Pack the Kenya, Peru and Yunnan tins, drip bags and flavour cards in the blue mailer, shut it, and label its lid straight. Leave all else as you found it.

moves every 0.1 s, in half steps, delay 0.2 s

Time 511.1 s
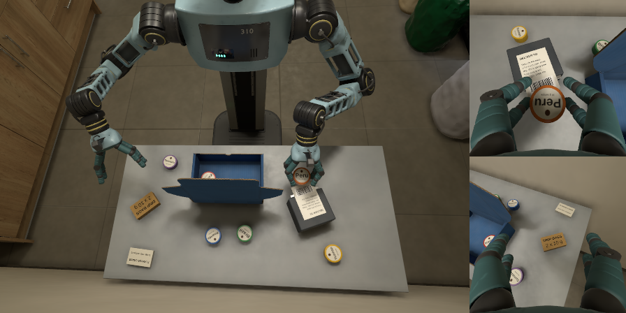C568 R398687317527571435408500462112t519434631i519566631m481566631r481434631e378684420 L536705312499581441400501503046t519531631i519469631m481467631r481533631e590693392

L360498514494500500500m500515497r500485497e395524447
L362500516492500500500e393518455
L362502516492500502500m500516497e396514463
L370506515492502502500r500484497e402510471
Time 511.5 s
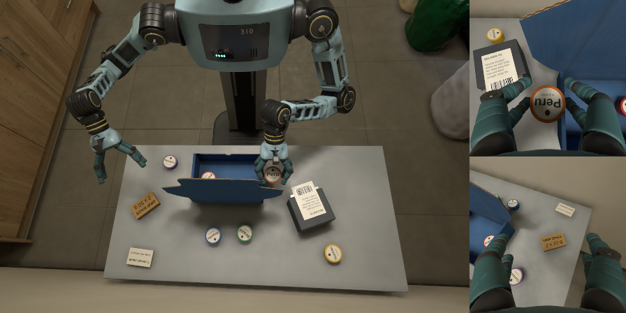C568 R398687317527571435408500462112t519434631i519566631m481566631r481434631e378684420 L512704314499579439400501502046t519531631i519469631m481467631r481533631e573698381

L392510513492502502500e420506481
L420514509m500517497r500483497e442502491
L454510505
hold
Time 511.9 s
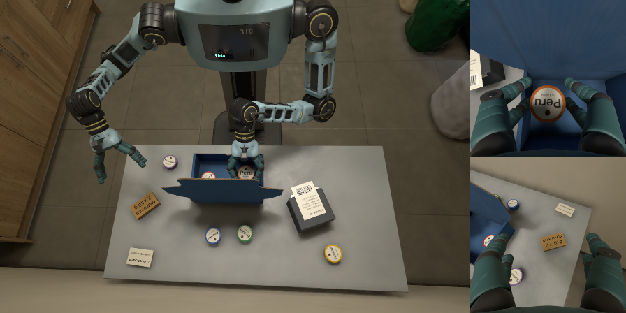C568 R398687317527571435408500462112t519434631i519566631m481566631r481434631e378684420 L492706316499576435400501502046t519531631i519469631m481467631r481533631e557700376

Lm500518496r500482496
L500500502
hold
Lm500519496r500481496
L502512502
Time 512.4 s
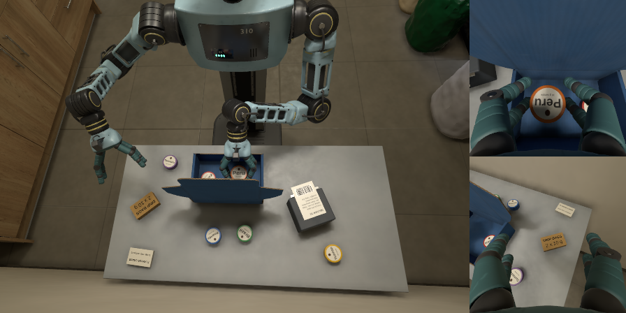C568 R398687317527571435408500462112t519434631i519566631m481566631r481434631e378684420 L487707316498576434400500503046t519531631i519469631m481467631r481533631e552700375

L504534504
L504562504m500520496r500480496
L504588502e524514528
L502598502e522512528
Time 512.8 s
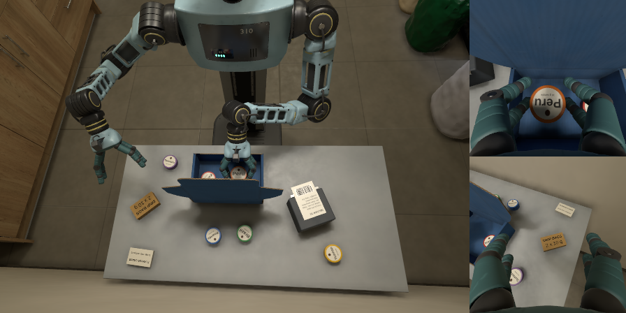C568 R398687317527571435408500462112t519434631i519566631m481566631r481434631e378684420 L487710316498576435400500503046t519531631i519469631m481467631r481533631e553700376

L502594502m500521496r500479495e520510524
L502576502
L502554504
L502532504m500521495
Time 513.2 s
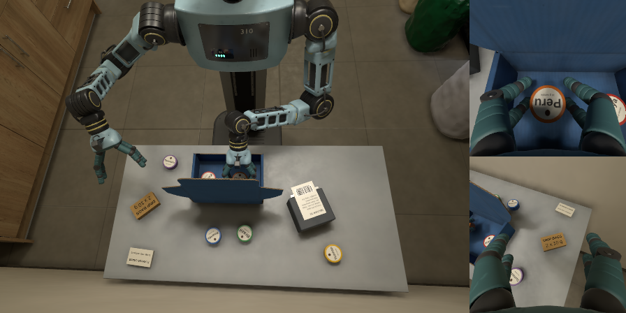C568 R398687317527571435408500462112t519434631i519566631m481566631r481434631e378684420 L487725316499576434400501503046t519531631i519469631m481467631r481533631e556702380

Lm500522495r500478495
L502506502
hold
Lr500477494
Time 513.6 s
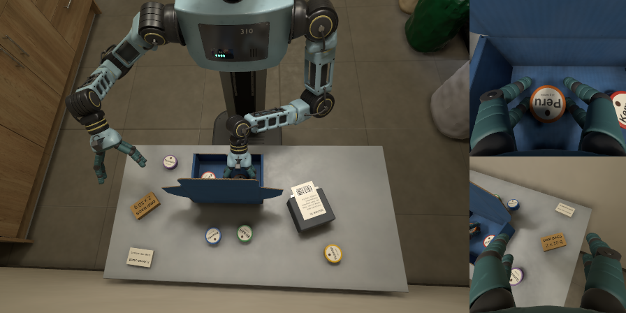C568 R398687317527571435408500462112t519434631i519566631m481566631r481434631e378684420 L487731316498575434400500503046t519531631i519469631m481467631r481533631e557703382

Lm500523494
Lt500506500i500494500m500517496r500483496
Lt500514499i500487500m500509498r500492498
L502500502t500512500m500506499r500494499
Lm500504499r500496499
Lm500502500r500497500
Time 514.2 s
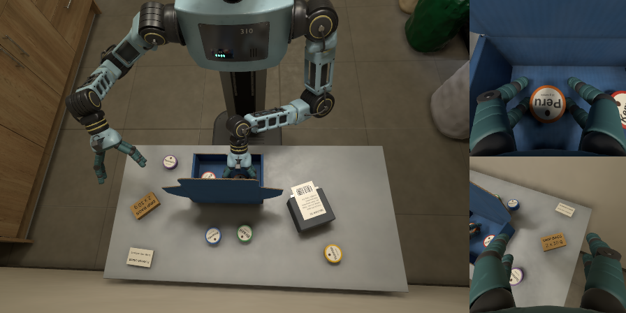C568 R398687317527571435408500462112t519434631i519566631m481566631r481434631e378684420 L487731316498576435400500503063t519540631i519461631m481467631r481533631e557703383

Lm500501500r500499500
Lm500499500r500501500
Lm500497500r500503501
Lm500495500r500505501
Lm500493500r500507500
Lm500493500r500507500
Lm500494500
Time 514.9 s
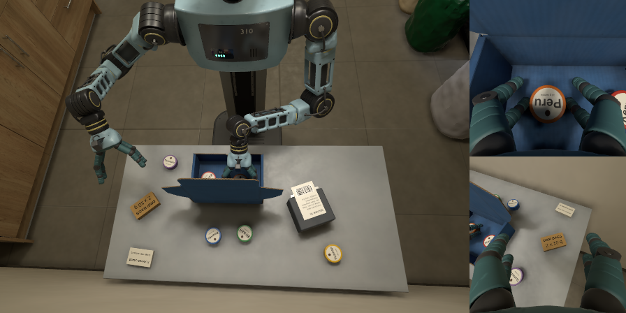C568 R398687317527571435408500462112t519434631i519566631m481566631r481434631e378684420 L487731316498576435400500503072t519544631i519456631m481463631r481537632e557703383

Lr500504500
hold
hold
hold
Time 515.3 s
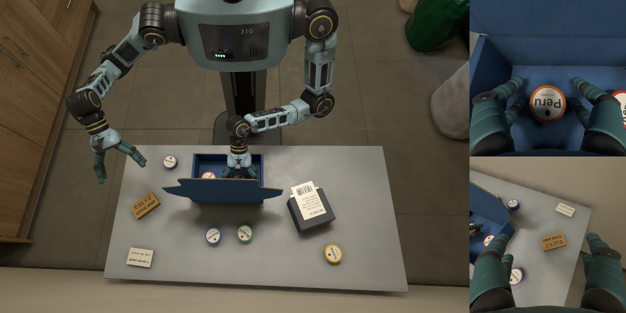C568 R398687317527571435408500462112t519434631i519566631m481566631r481434631e378684420 L487731316498576435400500503072t519544631i519456631m481456631r481544632e557703383

L502496500
L502478502
L502456502
L502426502e492492480
L504406500e488488470
L518394500500502500500e498484468
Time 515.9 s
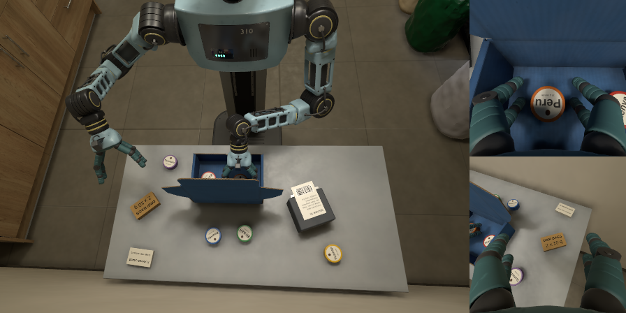C568 R398687317527571435408500462112t519434631i519566631m481566631r481434631e378684420 L487728316498576435400500503072t519544631i519456631m481456631r481545631e557703382

L538396500502506500500e514484472
L572412497502510500500e548484485
L604432495504514500500e578484501
L626450491504516500500e602480517
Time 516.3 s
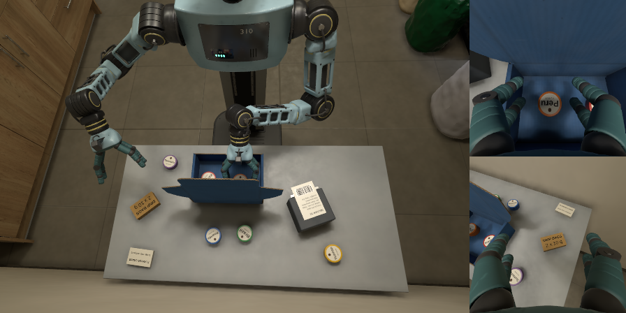C568 R398687317527571435408500462112t519434631i519566631m481566631r481434631e378684420 L489712316497576435400500504072t519544631i519456631m481456631r481545631e557701378

L634462486504516498500e612474527
L638472482502516498500e616466537
L638478476502516498500e615458545
L638484472502516498500e611452551
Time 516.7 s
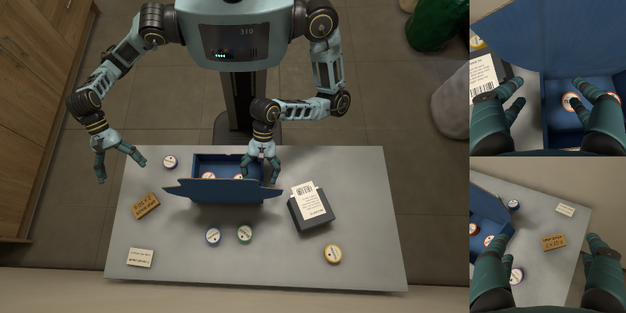C568 R398687317527571435408500461112t519434631i519566631m481566631r481434631e378685420 L507703314491577437401499513072t519544631i519456631m481456631r481545631e571698379

L638488468502516498500e603446555
L636490462500514500500e591444553
L634494457500514500500
L629498449498516500500
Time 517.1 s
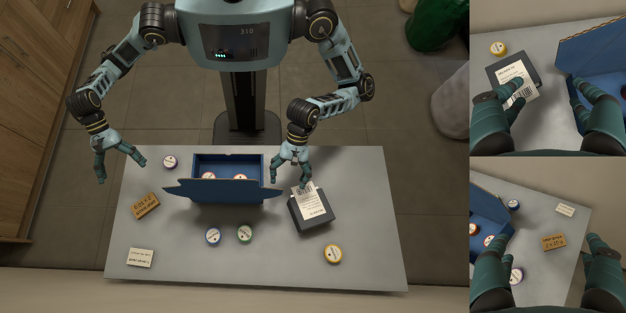C568 R398687317527571435408500461112t519434631i519566631m481566631r481434631e378684420 L529700310486578440403500522072t519544631i519456631m481456631r481545631e590691387

L623502441498516500500
L615508429496516500500
L607512417496516500500
L589520403496516500500
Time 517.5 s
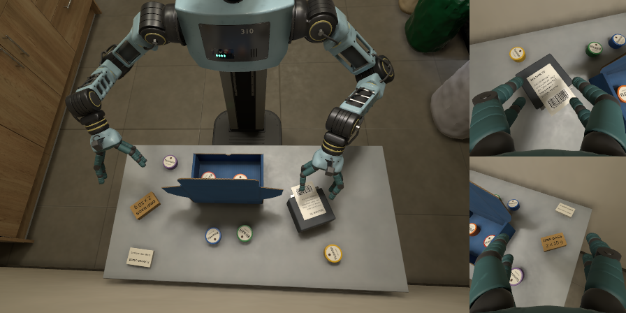C568 R398687317527571435408500461112t519434631i519566631m481566631r481434631e378685420 L551700302480578441405499532072t519544631i519456631m481456631r481545631e601682394

L571528391496516500500
L543538384494514500500
L515548380494516500500
L487556384494516500500
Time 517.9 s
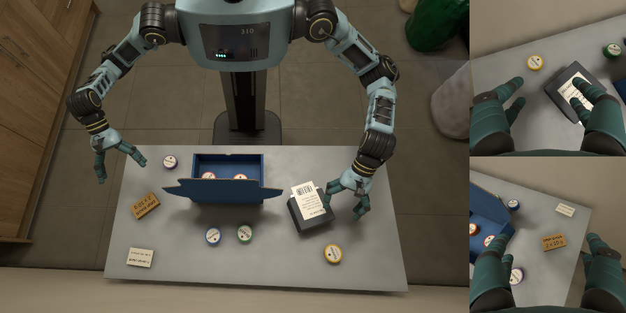C568 R398687317527571435408500462112t519434631i519566631m481566631r481434631e378685420 L566703286474577442409499541072t519544631i519456631m481456631r481545631e601680389

L467562394494516500500
L461560420494514500500
L467552446496510500500
L478534474
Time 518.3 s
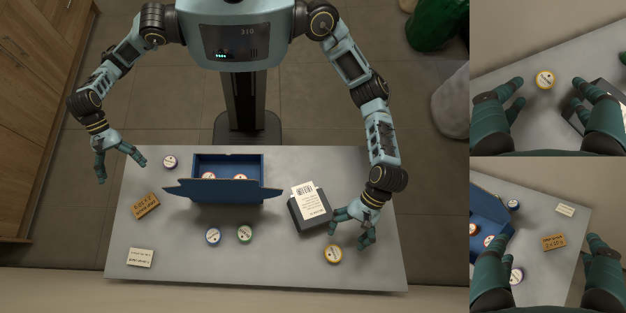C568 R398687317527571435408500462112t519434631i519566631m481566631r481434631e378685420 L567711267467575443413499549072t519544631i519456631m481456631r481545631e591681374

L488518490
hold
hold
hold
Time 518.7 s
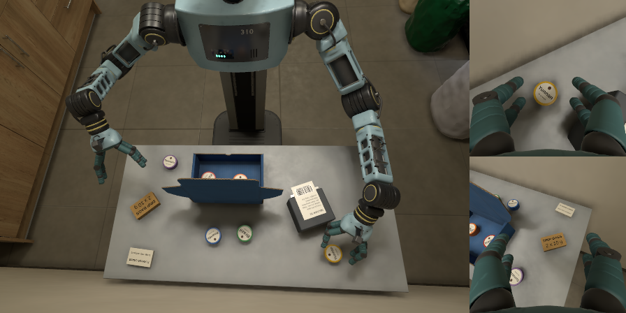C568 R398687317527571435408500462112t519434631i519566631m481566631r481434631e378685420 L563718260465574443415500553072t519544631i519456631m481456631r481545631e584682368

hold
L498512496
L496526488
L496540482
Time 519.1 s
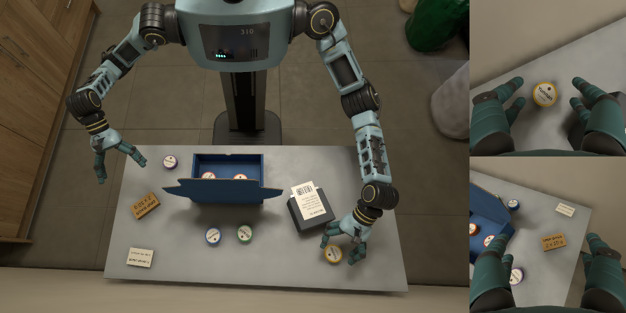C568 R398687317527571435408500462112t519434631i519566631m481566631r481434631e378685420 L563718260465574443415500553072t519544631i519456631m481456631r481545631e584682368

L496546478
L496544480498500500500
L496540486
L496532492
